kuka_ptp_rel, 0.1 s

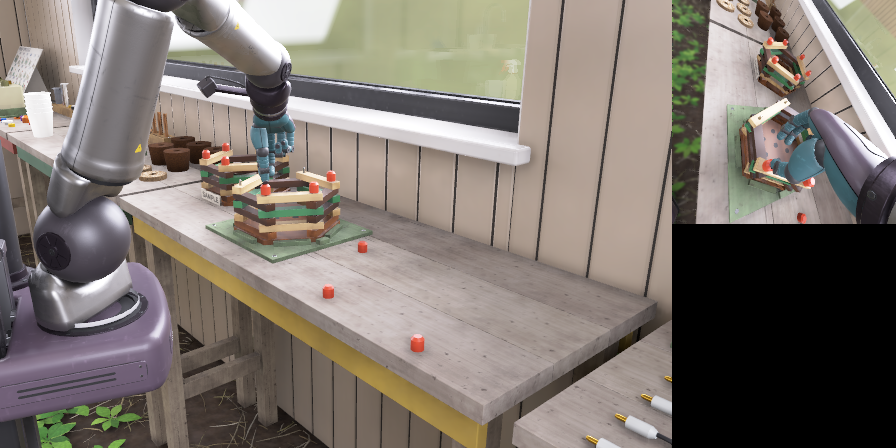R joints 39 24 85 111 -6 35 -30, 380 290 138, 0 0 -100, 31 95 0, 31, tips 15 24 124, 24 70 125, 6 70 125, -10 40 66, -22 39 60. Torso joints 516. Base. Camera 91 -819 422, 34 88 -32, 93 -36 -1

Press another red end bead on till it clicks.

PTP_REL {A1 -0.66, A2 0.28, A3 -0.78, A4 0.47, A5 -0.31, A6 -0.77, A7 0.03}
GRIP(31.1)
